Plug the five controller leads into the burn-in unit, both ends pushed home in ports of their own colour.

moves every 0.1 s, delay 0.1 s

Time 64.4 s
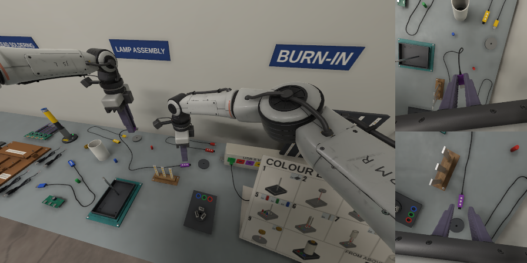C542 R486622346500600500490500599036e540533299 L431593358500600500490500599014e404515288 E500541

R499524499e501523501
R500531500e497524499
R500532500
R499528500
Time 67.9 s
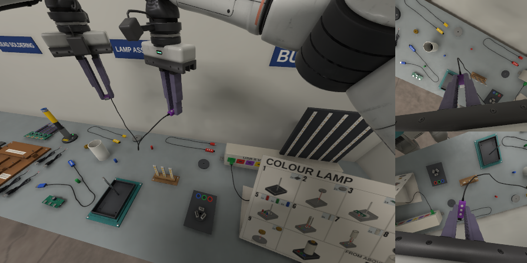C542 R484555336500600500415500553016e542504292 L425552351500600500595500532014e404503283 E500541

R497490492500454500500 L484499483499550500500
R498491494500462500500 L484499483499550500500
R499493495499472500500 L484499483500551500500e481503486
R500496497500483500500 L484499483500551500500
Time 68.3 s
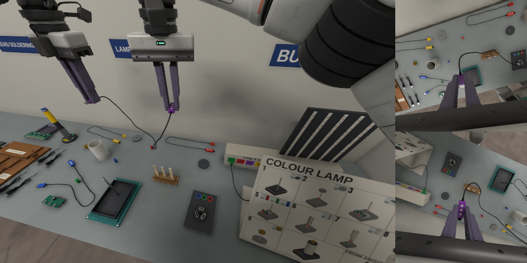C542 R483551333500600500400500493016e542503291 L418551344500600500590500457014e394505277 E500541

R500499498500492500500 L484499483499550500500
R500500500 L484499483499550500500
L485499483500551500500
L484499483500551500500
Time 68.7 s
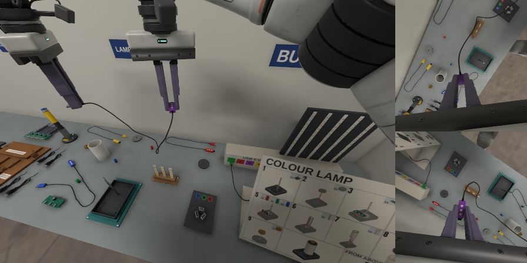C542 R483550332500600500402500482016e542503291 L411551336500600500535500406014e386507270 E500541

L484499482499550500500e487505485
L484499483499550500500e488501482
L484499483500551500500e489500483
L484499482500551500500e488505484
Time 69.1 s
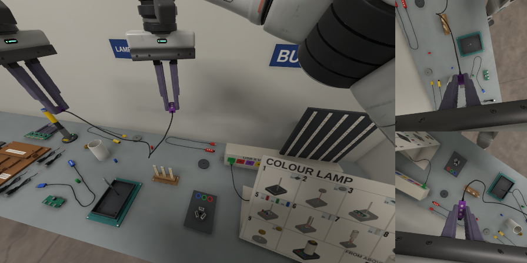C542 R483550332500600499402500482016e542503291 L403550329500600500460500408014e380510264 E500541

L484499483499550501500e490506487
L486499485499546501500e492502486
L488499486500540500500e493501487
L491499490500530500500
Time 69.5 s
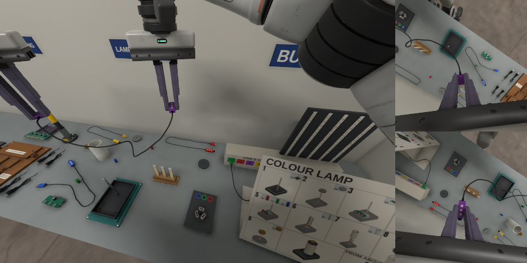C542 R483550332500600500402500482016e542503291 L396550321500600500407500463014e374512255 E500541

L494500494499520500500
L497500497499510500500
hold
hold
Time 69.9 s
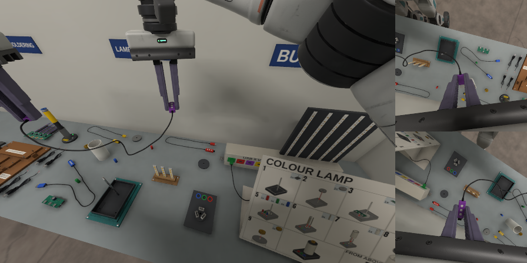C542 R483550332500600500402500482016e542503291 L395550319500600499402500482014e374513254 E500541

hold
B498500499
B489500495
B474500488
L500499498501500500500 B459501481
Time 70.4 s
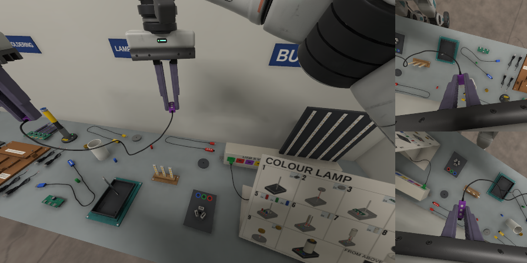C542 R483550332500600499402500482016e542503290 L395550319500600499402500481014e374512253 E500541

B449501476
R500499498501500500500 L500499498 B445501475
B447501476
B454501479
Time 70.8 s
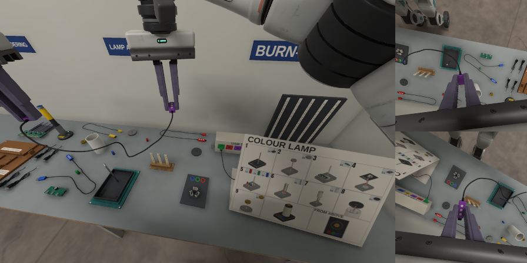C541 R483550332500600500402500482016e543503288 L395550319500600500402500481014e374513252 E500541

R500500501 B466501484
B482500491
B500500493
B517500484
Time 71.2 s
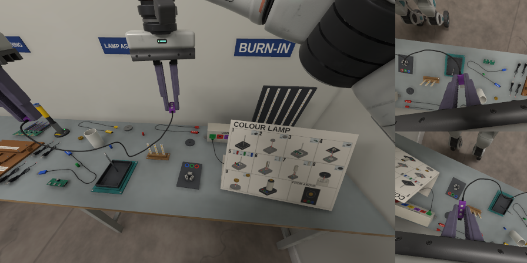C541 R483550333500600501402500482016e542503292 L395549319500600500402500481014e373513255 E500541

B533499468
R501502503499500500500 B545498454
L502500503499501501500 B552498446
R501501501 L502500502 B553498444
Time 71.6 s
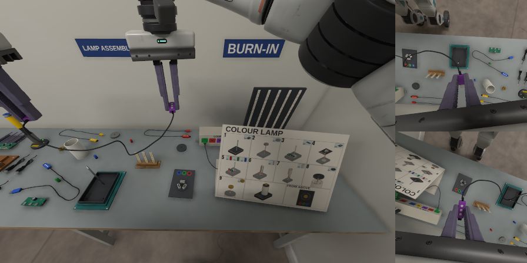C541 R483550332500600500402500482016e542503291 L395550319501600500402501481014e374513254 E500541

B549498449
B539498459
B524498473
L499499497 B509499489
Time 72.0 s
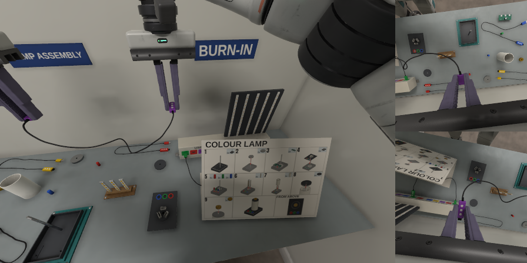C542 R483550332500600499402500482016e542503290 L395550319500600499402499482014e374512255 E500541

R498498496 L498499495
hold
L499500500
hold
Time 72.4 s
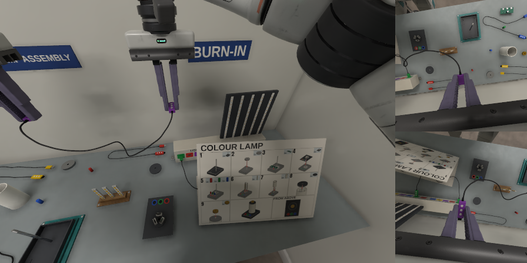C541 R482550332500600500402500482016e542503291 L395550319500600500402500482014e374513254 E500541

R501500501
hold
hold
hold
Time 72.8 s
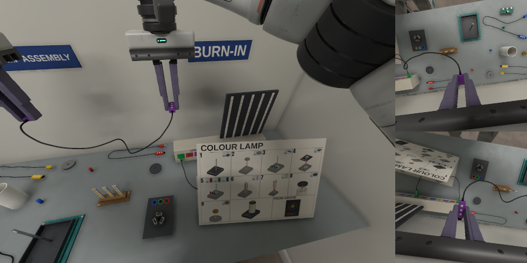C542 R483550332500600500402500482016e542503291 L395550319500600500402500482014e374513254 E500541

hold
R508500503500505500500 L504500502500495500500
R519500506500512500500 L510500504500488500500
R535500511500520500500 L519500508500479500500
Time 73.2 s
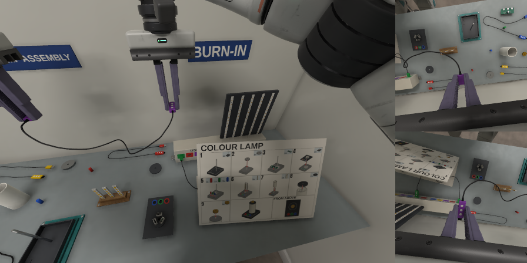C542 R485550333500600500401500487016e545503292 L396550320500600500403500477014e375512255 E500541

R548500515500528500500 L525499511499472499500
R557500519500534500500e545496502 L530499513499466499500
R562500521499538500500e544496498 L533500515500462499500
R564500520499539500500 L535501515500461499500
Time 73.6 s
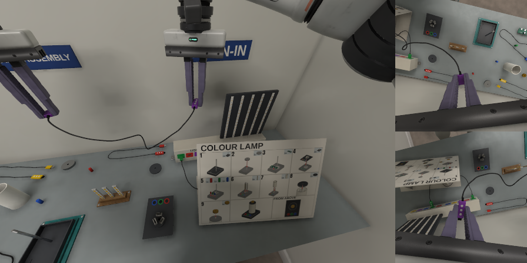C542 R506550340500600500405500532016e564501293 L407550325501600499423500437014e380508262 E500541

R563502520500536500500 L536503515500463499500e518488516
R558508518500529499500 L540508514500469499500e518489516
R552514515500522499500 L545513513500477499500e518493517
R545522511500513499500 L551521512500487499500e520497521
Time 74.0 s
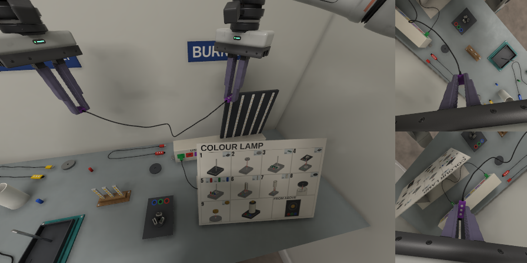C542 R530551348499600500429500571016e576502292 L422551330502600499459500409014e386504267 E500541

R540527508500506500500 L556528511500494498500e523500524
R537530508 L559530511e527502526
R537531507 L559531511e531504527
R537531507 L559531511e534505527
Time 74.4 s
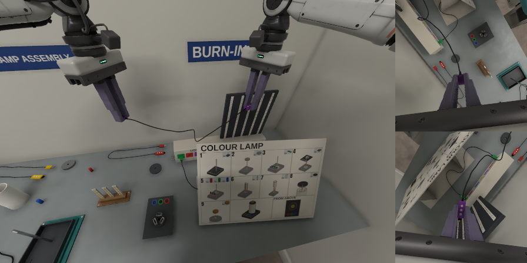C542 R549563352499600499439500579016e589508290 L446562335503600498472499404014e397503278 E500541

R535531506501498499500 L559532511500502498500e537508526
R531533506501492499500 L557534511500508498500
R526535506500484500500 L553536510501516499500
R520539506500473500500 L548538510501528499500
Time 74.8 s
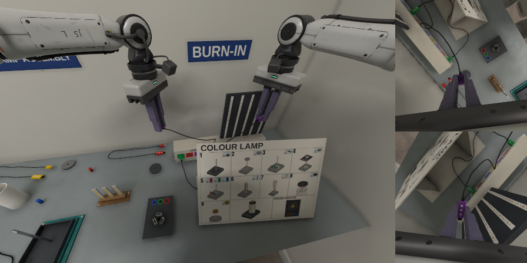C542 R565579355500600500432500573016e600517288 L474579340504600497464499407014e418509293 E500541

R514542506500463500500e507520501 L544541510500538499500
R508544505500456500500e503519503 L541544510500544499500
R506544505500454500500e502520502 L538545510501546499500
R505546504501459500500 L531546508501541499500
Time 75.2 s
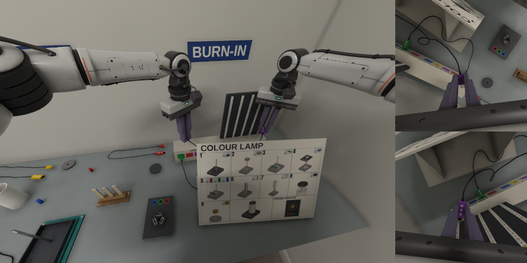C542 R571598357500600499403500525016e602527290 L494597344503600495419499442014e437523300 E500541

R504546503501468500500 L524546507501532500500
R502546501501480499500 L515546506501520500500
R501544500500489499500 L507545504501511500500
R501538500e496515503 L501538502
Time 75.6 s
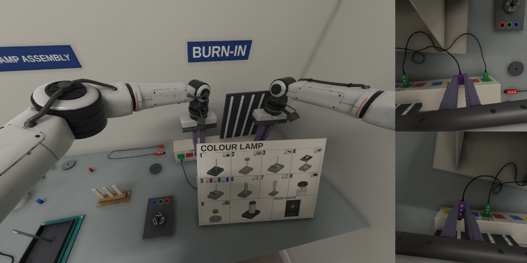C542 R572616358500600500401500485016e602535290 L503615347501600494402500478014e447534302 E500541

R500529500 L500529501
R499518500 L500518500
R500509500 L499510500
R500503500 L499504500
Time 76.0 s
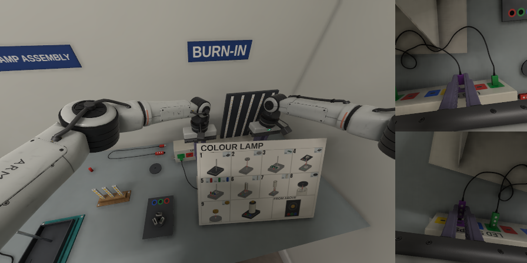C542 R572629358501600500402500481016e600540292 L503628347501600494402500482014e449542301 E500541

hold
hold
hold
R499500502500500501500 L499499501
R498500505
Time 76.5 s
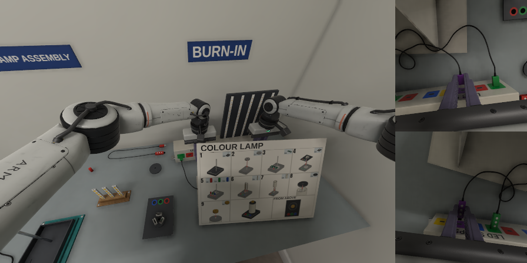C542 R572630358500600500402500481016e600541292 L503629347501600495402500482014e449542302 E500541

R498500506 L499500503
R498500506 L498500505
R498500507501500500500 L499500507
R499500508 L499500508501500500500
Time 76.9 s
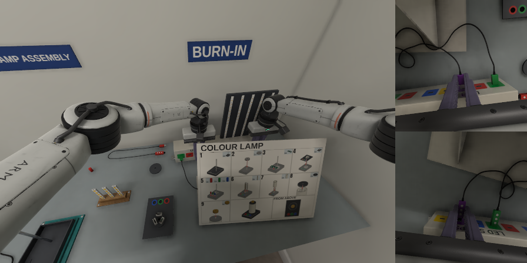C542 R572630361500600500402499481016e598542293 L502629349501600495402500482014e450543301 E500541

R499500509502500501500 L499500509502500500500
R498500511503500501500 L498500511503500500500
R498500513504500500500 L497500513504500500500
R498500514504500500500 L497500516504500501500
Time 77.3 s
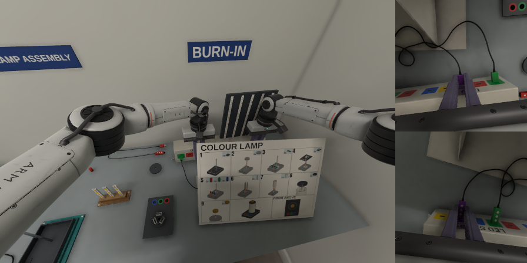C541 R571630364499600501402499481016e595543295 L502629351501600495402500482014e452544302 E500541

L497499518505500501500
L497499519
L497499518505500500500
hold
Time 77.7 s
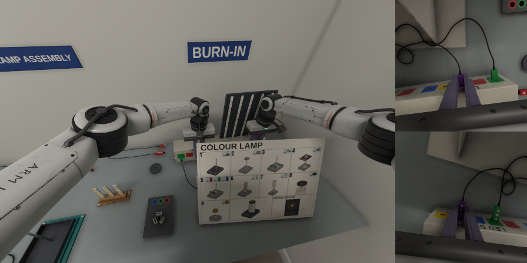C541 R571630364499600501402499481016e594543296 L502630352500600495402499482014e454545302 E500541

L497499518506500500500
hold
hold
R499499507503500501500 L498499512504500499500
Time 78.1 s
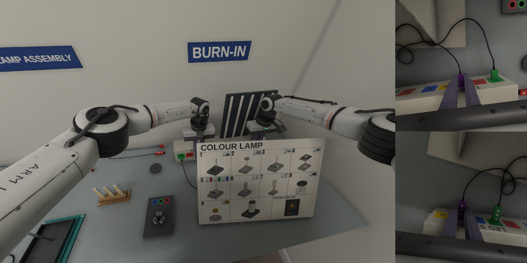C541 R571630364499600501402500481016e594543296 L502630352500600495402499482014e454545302 E500541

R500499503501500500500 L499499506502500499500
R500499500 L499499502501500499500
R500500498500500500500 L500499499
L500499499500500500500
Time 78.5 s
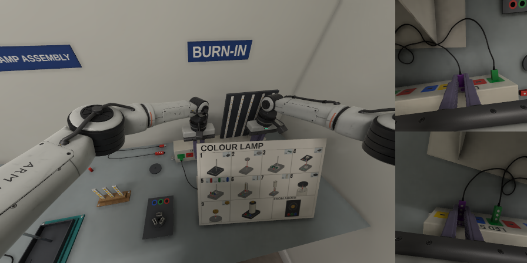C542 R571630363500600501402500481016e596543294 L502629351501600495402500482014e452544301 E500541

hold
hold
R500500498499500500516 L500499499500500500517
hold
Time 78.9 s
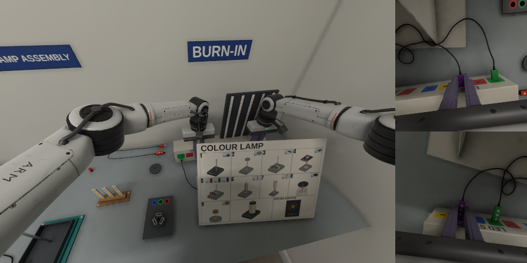C542 R571630363499600501402500481016e596543293 L502629351501600495402500482014e451543301 E500541

hold
hold
hold
hold
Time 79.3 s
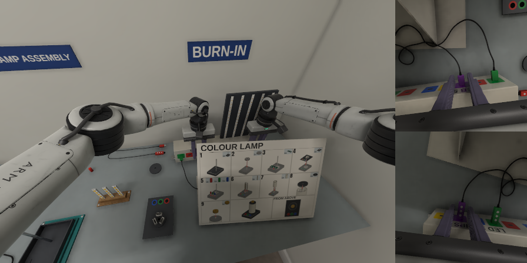C542 R571630362499600500402499481032e596543294 L502629351501600495402500482031e451543301 E500541

R500499500
R500493500 L499494500501500500500
R500485499 L498485499502500500500
R498470496 L495471498503500501500
R496456491e510474495 L491458495503500501500e480465501
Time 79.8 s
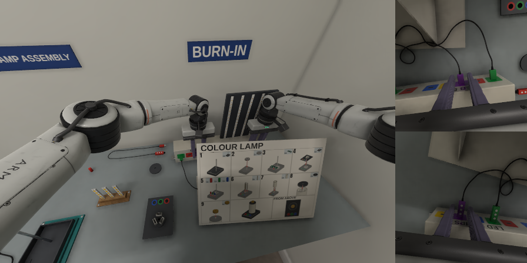C542 R571625362499600500402500481032e598539293 L501625350501600497402500482031e447538302 E500541

R492444484499501500500e512467492 L484445490502501500500
R488438477499503500500e514466488 L476439484501502500500
R484437470499504500500 L468440479500503500500
R481439464499504500500 L462442475499504500500
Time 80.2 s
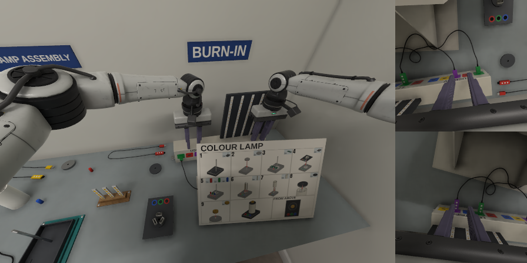C542 R568604356499600500401499483032e603528289 L495604347500600501401500483031e436524301 E500541

R478442459499505500500 L457446471499505500500
R476444455499506500500e508471484 L454448469499506501500
R475445454499506500500e504471485 L453449469498505501500
R476446456499506500500e501474487 L453450470498505500500
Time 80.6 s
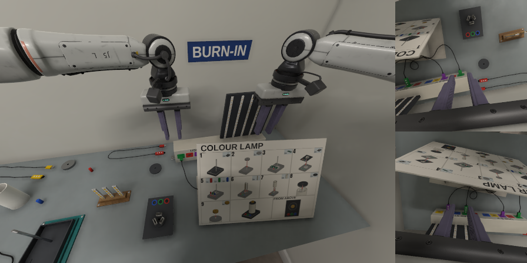C542 R559578338500600501400500491032e608516282 L477580335500600502400501490031e414510292 E500541

R480454462499505500500e498478490 L456454472499505500500
R484464469499504500500e497482492 L462459475499505501500
R489477480e496488496 L472470481
R494488490498501501500 L482481488499502501500
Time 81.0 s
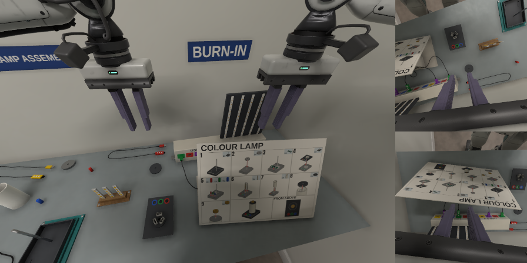C542 R550556321500600501400500499032e608505276 L457558322501600501400501498031e396503277 E500541

R498495497 L491491495
hold
hold
R500501500
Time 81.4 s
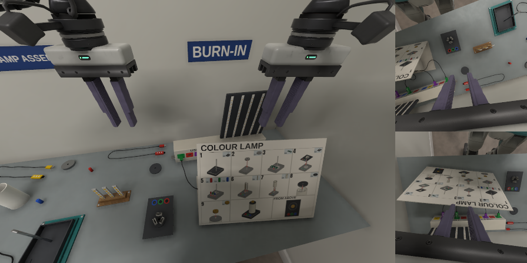C542 R549554319500600500400500499032e608504276 L453554319500600501400500500031e394503275 E500541

hold
B498500496
B495500489
B491500481
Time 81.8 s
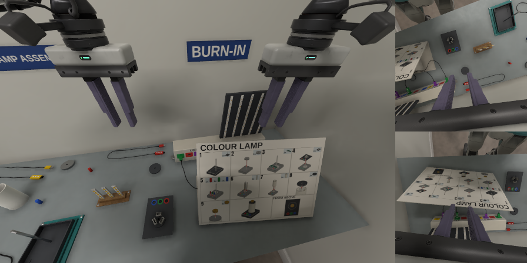C542 R549554319500600499400500499032e608504277 L453554319500600500400500499031e394503275 E500541

B488500474
L501500500 B485501466
B482501459
B479501453
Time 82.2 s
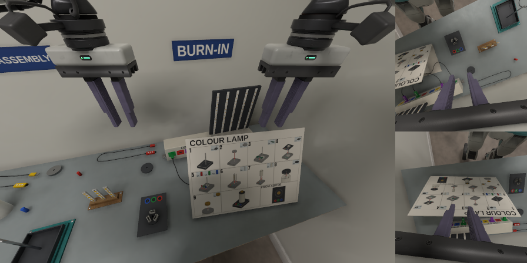C542 R549554319500600499400500499032e607504279 L453554319500600500400500499031e393503275 E500541

R501499499500501500500 L501499499 B476501447
B474501440
R501500499 L501500500500501500500 B471502435
B469502431
